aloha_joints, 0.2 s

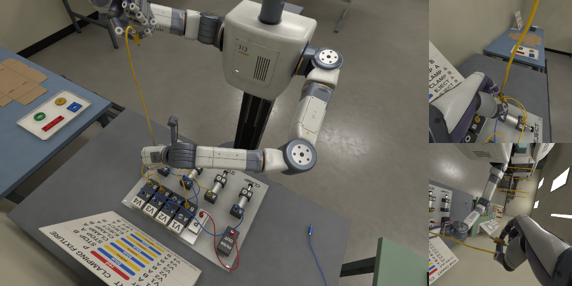R joints 109 54 -60 91 138 -79 -93, 488 -165 615, 63 52 -58, -64 77 0, 3, tips 18 33 107, 18 57 108, 7 45 62, -10 44 56, -22 42 51. L joints 73 10 -75 73 98 -55 17, 530 -165 218, -50 -37 -79, -64 76 5, 4, tips 15 -33 124, 15 -61 126, 6 -44 74, -10 -41 66, -22 -39 59. Torso joints 764. Base. Camera 814 210 897, -51 -26 -82, -50 87 3
[1.269, 0.168, -1.312, 1.280, 1.710, -0.952, 0.296, 0.04, 0.015, -0.033, 0.124, 0.015, -0.061, 0.126, 0.006, -0.044, 0.074, -0.010, -0.041, 0.066, -0.022, -0.039, 0.059, 1.897, 0.950, -1.050, 1.587, 2.416, -1.376, -1.624, 0.03, 0.018, 0.033, 0.107, 0.018, 0.057, 0.108, 0.007, 0.045, 0.062, -0.010, 0.044, 0.056, -0.022, 0.042, 0.051, 0.764, 0.000, 0.000, 0.000]

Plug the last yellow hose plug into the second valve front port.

[1.269, 0.168, -1.312, 1.280, 1.710, -0.952, 0.296, 0.00, 0.015, -0.038, 0.123, 0.016, -0.055, 0.125, 0.006, -0.044, 0.074, -0.010, -0.041, 0.066, -0.021, -0.039, 0.059, 1.898, 0.950, -1.050, 1.587, 2.416, -1.376, -1.624, 0.00, 0.018, 0.040, 0.103, 0.020, 0.048, 0.102, 0.007, 0.045, 0.062, -0.010, 0.044, 0.056, -0.022, 0.042, 0.050, 0.764, 0.000, 0.000, 0.000]
